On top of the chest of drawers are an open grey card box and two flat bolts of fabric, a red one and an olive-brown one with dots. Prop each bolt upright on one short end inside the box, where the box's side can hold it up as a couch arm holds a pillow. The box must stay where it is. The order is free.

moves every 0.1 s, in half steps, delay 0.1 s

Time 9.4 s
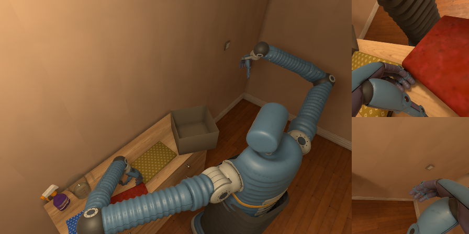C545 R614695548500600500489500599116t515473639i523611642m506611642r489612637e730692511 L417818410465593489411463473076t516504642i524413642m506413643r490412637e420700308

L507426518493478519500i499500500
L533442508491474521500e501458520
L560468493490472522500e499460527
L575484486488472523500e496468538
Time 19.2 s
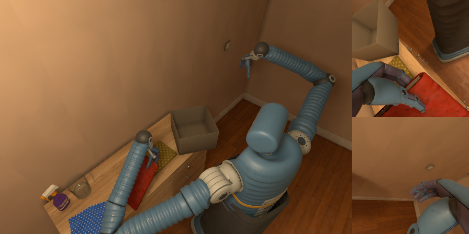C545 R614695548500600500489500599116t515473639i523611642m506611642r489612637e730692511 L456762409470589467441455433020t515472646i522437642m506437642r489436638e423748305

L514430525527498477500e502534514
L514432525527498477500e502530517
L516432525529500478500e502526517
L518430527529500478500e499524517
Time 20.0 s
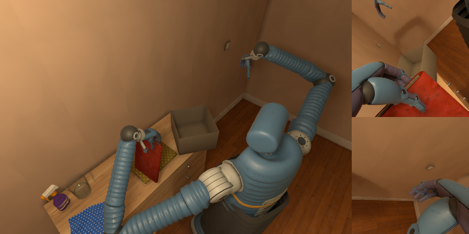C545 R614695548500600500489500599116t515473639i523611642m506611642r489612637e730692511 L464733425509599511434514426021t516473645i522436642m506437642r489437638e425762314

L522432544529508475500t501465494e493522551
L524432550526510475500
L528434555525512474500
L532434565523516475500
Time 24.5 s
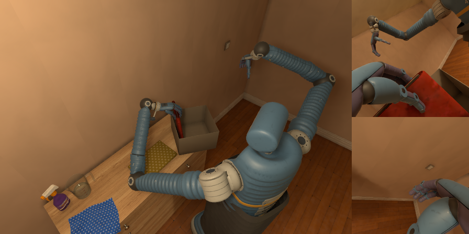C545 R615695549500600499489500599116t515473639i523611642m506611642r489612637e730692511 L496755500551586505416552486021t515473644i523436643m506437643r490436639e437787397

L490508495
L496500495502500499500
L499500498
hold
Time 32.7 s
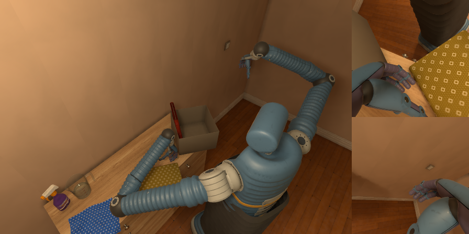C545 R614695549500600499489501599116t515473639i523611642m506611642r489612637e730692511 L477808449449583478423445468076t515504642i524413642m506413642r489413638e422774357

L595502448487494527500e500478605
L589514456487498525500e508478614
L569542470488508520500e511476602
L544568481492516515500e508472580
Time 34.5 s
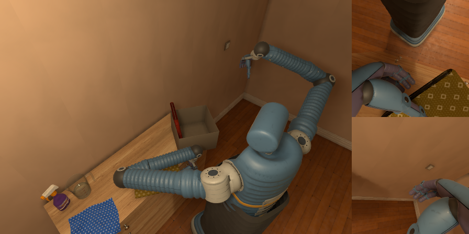C545 R615695549500600499489500599116t515473639i523611642m506611642r489612637e730692511 L500827430421555471449416482076t515504642i524413642m506413642r489413638e421762389

hold
L495498497500502506500t500498500i499504500m500504500r500504500e505494515
L488500495498502513500t500496500i499505500m500505500r500505500e504486526
L482502494494500518500i500505500m500505500r500505500e505476540
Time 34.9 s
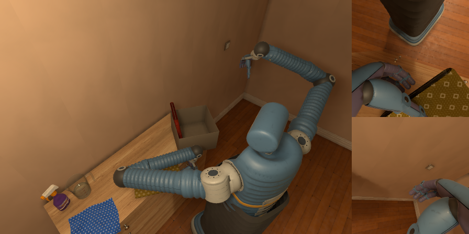C545 R615695549500600499489500599116t515473639i523611642m506611642r489612637e730692511 L499827429420552471451415482073t515503642i523415642m506415642r489415638e422761390

L479502494491500521500t500495501i500505500m500505500r500505500e508470549
L482500497493500519500t500495501i500505500m500505500r500505500e508474546
L486500496496500514500t500495501i500505500m500505500r500505500e506482532
Lt500495501i500505500m500505500r500505500e503490516
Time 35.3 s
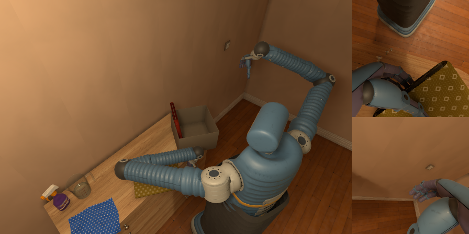C545 R615695549500600499489501599116t515473639i523611642m506611642r489612637e730692511 L496827429414540469462408487061t515497643i523421642m506421642r489421638e423756399

Lt500496500i500505500m500505500r500505500
L497498497t500496500i500505500m500505500r500505500
Lt500496500i500505500m500505500r500505500
Lt500495500i500505500m500505500r500505500
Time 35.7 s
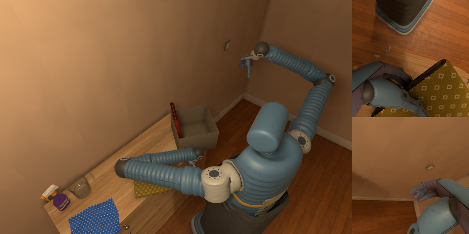C545 R615695549500600500489500599116t515473639i523611642m506611642r489612637e730692511 L495827429413538469465407487049t515491644i523428642m506428642r489427638e423754400

Lt500495500i500505500m500505500r500505500
Lt500495500i500505500m500505500r500506500
L500498497t500495500i500505500m500505500r500506500
Lt499500500i500505500m500505500r500500499
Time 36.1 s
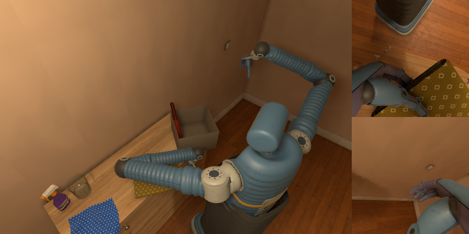C545 R615695549500600499489501599116t515473639i523611642m506611642r489612637e730692511 L495827429413538469465407487033t515483644i523435643m506435642r489434638e423754400

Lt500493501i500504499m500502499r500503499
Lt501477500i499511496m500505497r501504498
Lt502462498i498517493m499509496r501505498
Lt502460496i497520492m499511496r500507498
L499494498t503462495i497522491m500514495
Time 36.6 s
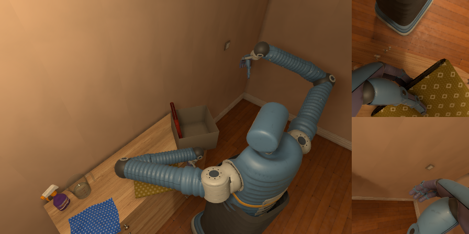C545 R615695549500600499489500599116t515473639i523611642m506611642r489612637e730692511 L495827428413538469464407487025t515477645i523437642m506436642r490435637e423754400

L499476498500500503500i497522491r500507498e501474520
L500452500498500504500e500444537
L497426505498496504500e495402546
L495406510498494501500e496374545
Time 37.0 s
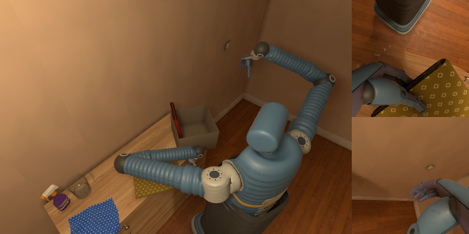C545 R615695549500600499489501599116t515473639i523611642m506611642r489612637e730692511 L494821429412536469466407488021t515474646i522438642m507437642r489436637e423749404

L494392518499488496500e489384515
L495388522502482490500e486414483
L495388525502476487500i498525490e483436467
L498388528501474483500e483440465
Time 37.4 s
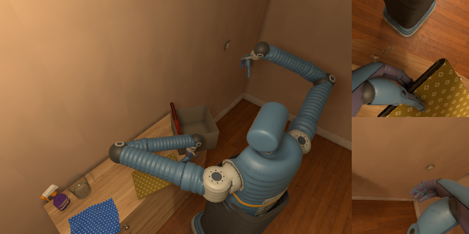C545 R615695549500600499489501599116t515473639i523611642m506611642r489612637e730692511 L494802432416540463462408485020t515471646i522435643m507436643r489436637e420726406

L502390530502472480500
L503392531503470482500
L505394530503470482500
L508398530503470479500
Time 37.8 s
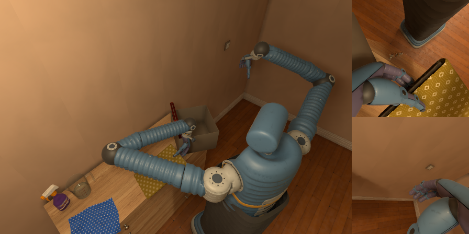C545 R615695549500600499489500599116t515473639i523611642m506611642r489612637e730693511 L495777439435555447452417473020t515471646i524436643m507436643r489436637e417714397

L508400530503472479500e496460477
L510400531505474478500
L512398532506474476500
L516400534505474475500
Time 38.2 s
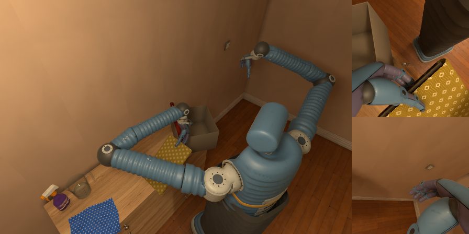C545 R615695549500600499489500599116t515473639i523611642m506611642r489612637e730692511 L499757446458568439444428458020t515471646i524436643m507436643r489436637e415706389

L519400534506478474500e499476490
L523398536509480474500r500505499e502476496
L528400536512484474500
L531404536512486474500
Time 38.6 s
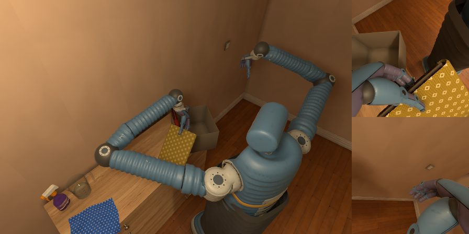C545 R615695549500600499489500599116t515473639i523611642m506611642r489612637e730692511 L505737454483578440438444444020t515471646i524436643m507436643r489436637e415701386

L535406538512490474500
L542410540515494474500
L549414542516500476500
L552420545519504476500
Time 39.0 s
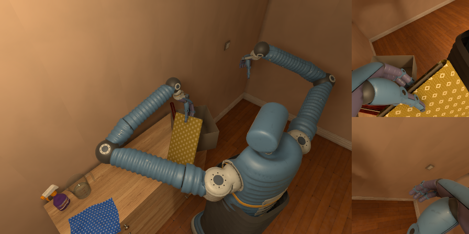C545 R615695549500600499489500599116t515473639i523611642m506611642r489612637e730692511 L513721462501585448434462436020t515471646i524436643m507436643r489436638e416699388

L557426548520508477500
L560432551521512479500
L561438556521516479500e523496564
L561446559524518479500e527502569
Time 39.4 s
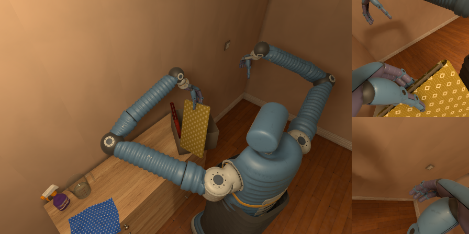C545 R615695549500600499489500599116t515473639i523611642m506611642r489612637e730692511 L525706474513592462425484436020t515471646i524436643m507436643r489436638e419697399

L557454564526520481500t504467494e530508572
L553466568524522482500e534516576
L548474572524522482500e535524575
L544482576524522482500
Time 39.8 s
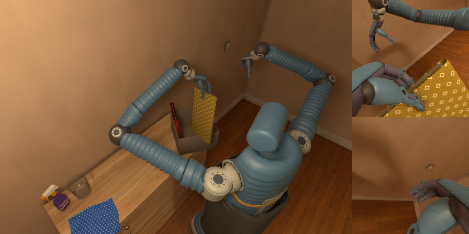C545 R615695549500600499489500599116t515473639i523611642m506611642r489612637e730692511 L540696491522595478414508449020t516471646i524436643m507436643r489436638e426698414

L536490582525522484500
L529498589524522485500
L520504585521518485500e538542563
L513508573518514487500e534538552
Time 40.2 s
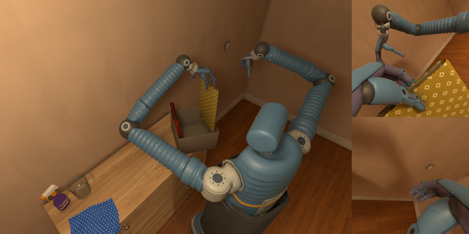C545 R615695549500600500489500599116t515473639i523611642m506611642r489612637e730692511 L548695511531595490409526466020t516471646i524436643m507436643r489436638e434705429

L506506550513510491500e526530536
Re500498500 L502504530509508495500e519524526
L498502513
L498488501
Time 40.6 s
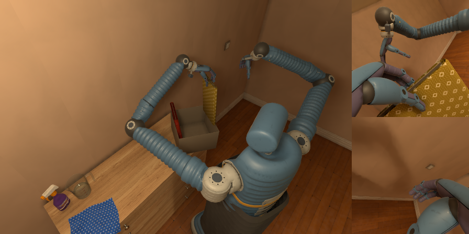C545 R615695549500600499489501599116t515473639i523611642m506611642r489612637e730693511 L549698522536593496409534476020t516471646i524436643m507436643r489436638e439712437

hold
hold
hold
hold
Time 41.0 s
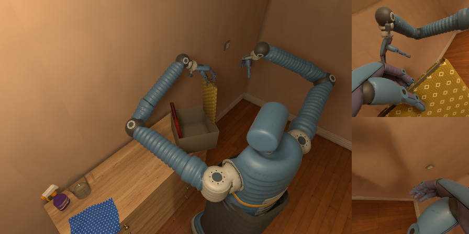C545 R615695549500600499489500599116t515473639i523611642m506611642r489612637e730692511 L549698522535593496409534476020t516471646i524436643m507437643r489436638e439712438

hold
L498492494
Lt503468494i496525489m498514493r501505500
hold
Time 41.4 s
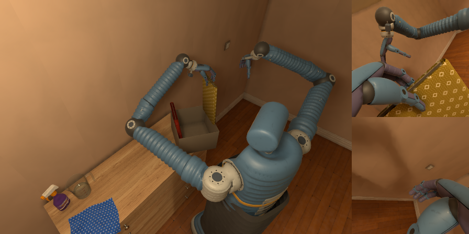C545 R615695549500600499489501599116t515473639i523611642m506611642r489612637e730692511 L549697522535593496409533476020t516471646i524436643m507436643r489436638e439712438

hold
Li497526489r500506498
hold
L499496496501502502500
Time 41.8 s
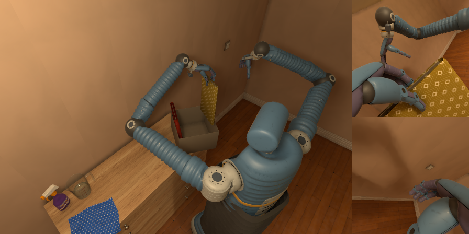C545 R615695549500600499489500599116t515473639i523611642m506611642r489612637e730692511 L549697522535593496409534476020t517471645i522435643m505437643r490437639e439712438

L497498497504508505500
L502512499505512509500t501469495i498527488r500505499
L508536501505514512500
L517562501503512510500e516524518
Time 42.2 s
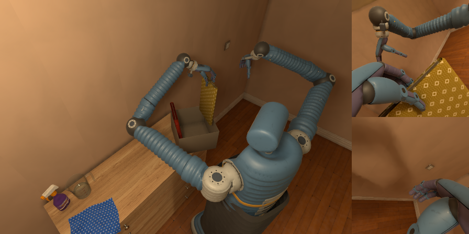C545 R615695549500600499489500599116t515473639i523611642m506611642r489612637e730692511 L549699522532595496407531481020t517471645i522435643m505437643r489438639e440712439

Re498502501 L521586503501506507500e508536512
L523600502500502506500e505548509
Re500490500 L524590498501500504500e505542506
L523602496500500506500t500469495r501506499e507550508
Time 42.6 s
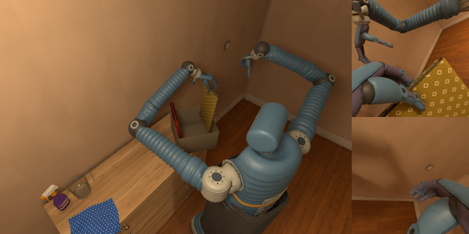C545 R615695549500600500489500599116t515473639i523611642m506611642r489612637e729692511 L554719523525597496404525486020t516471645i522435643m505437643r489437639e442718441

L523590499500500506500e509540508
L523596499498500504500e509544508
L521584500498500504500r500507498
L520576499500500506500
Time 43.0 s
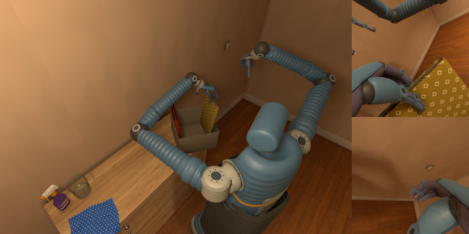C545 R615695549500600500489500599116t515473639i523611642m506611642r489612637e730691511 L559740524522597495403521486020t516471645i522435643m505437643r490437639e443727442

L516554500
L513534500500500503500
L509526498500500503500
L510518499500500506500e513502512
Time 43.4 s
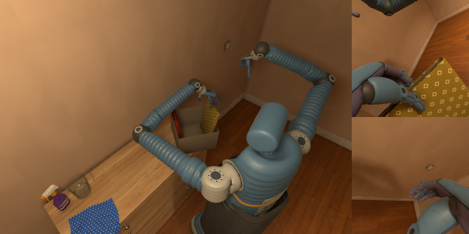C545 R615695549500600499489501599116t515473639i523611642m506611642r489612637e730692511 L562752524519598494403518486020t516471645i522435643m505437643r489438639e445733443

L513512500500500506500e516494515
L511506501500500506500t499469495r501507498e512488514
L507506499
hold
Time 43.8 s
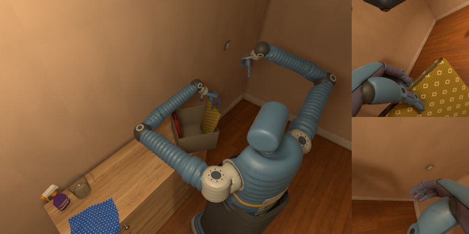C545 R615695548500600500489500599116t515473639i523611642m506611642r489612637e730691511 L565755525516599494402515486019t515470645i522436643m505437643r489437639e446732445

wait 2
L497504497t500477497i498520492m500510495r500506498
Lt500492500i499507498m500504499r500502500
L499502496t500501500i500499500m500499500r500499500
L499500496
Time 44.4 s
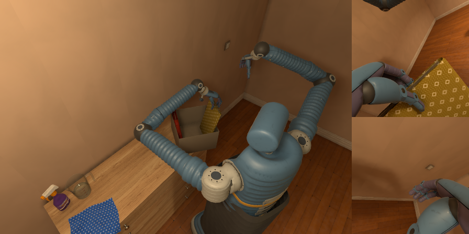C545 R615695549500600499489500599116t515473639i523611642m506611642r489612637e730692511 L565755525515599494402515486020t515471645i522435643m505437643r489437639e447732446

Lt500501500r500499500
L499496496i500500499m500500499
L499492496t500502500i500498499m500498499r500497499
L500488497t500509500i500495499m500494499r500494498
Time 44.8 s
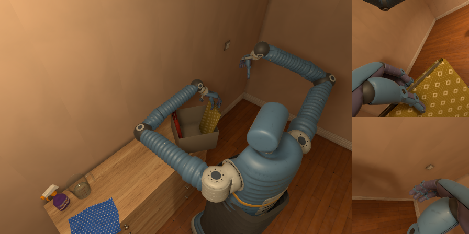C545 R615695549500600499489501599116t515473639i523611642m506611642r489612637e730692511 L565756525515599494402514486025t515474645i522433643m505434643r489435640e447732446

L503478497t500516500i500492499m500490499r500492498
L506464498t500516499i500491499m500490499r500492499
L510444499t500513499i500491500m501491500r500492500
L511424501t500510498i500492500m501492500r500492500e517464520
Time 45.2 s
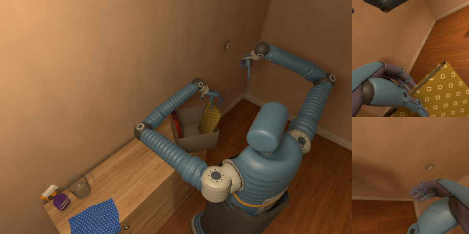C545 R615695549500600500489500599116t515473639i523611642m506611642r489612637e730692511 L566752525515599494402514486050t515489645i522424642m505424642r489426638e447730447

L509410498t500509498i500491500m500491500r500491500e516450518
L505404496t500509498i500492500m500491500r500491500e512446514
L497404497t500506499m500495500
L493412495i500499500m500499500
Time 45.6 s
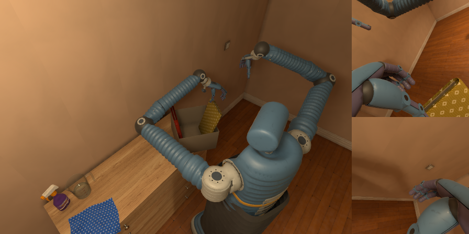C545 R615695549500600500489500599116t515473639i523611642m506611642r489612637e730691511 L568735525515599494402514486073t515501643i523412642m506413642r489415638e450720449

L492428497i500502500m500502500
L493452495
L496476495
hold
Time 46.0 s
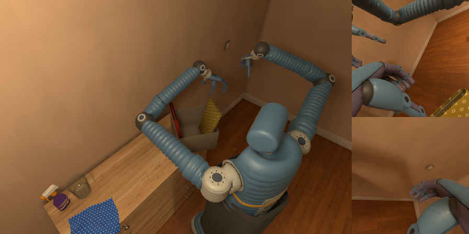C545 R615695549500600500489500599116t515473639i523611642m506611642r489612637e729692511 L567721525515599494402514486077t515504642i522412642m506412642r489412638e451713450

hold
hold
L499496496
hold
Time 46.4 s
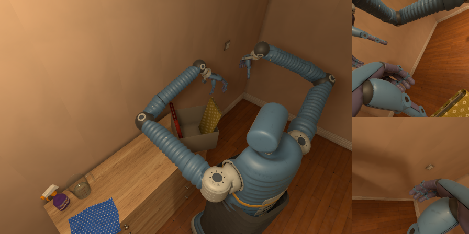C545 R615695549500600499489501599116t515473639i523611642m506611642r489612637e730692511 L566719525515599494402514486076t515504642i522413642m506413642r489412638e451713450

hold
hold
hold
hold
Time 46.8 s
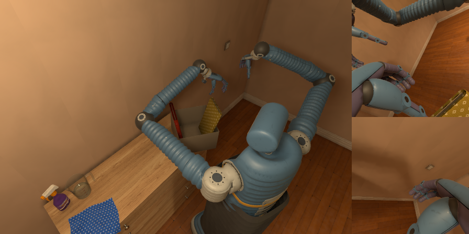C545 R615695549500600499489500599116t515473639i523611642m506611642r489612637e730692511 L566719525515599494402514486076t515504642i522413642m506413642r489412638e451713450

done
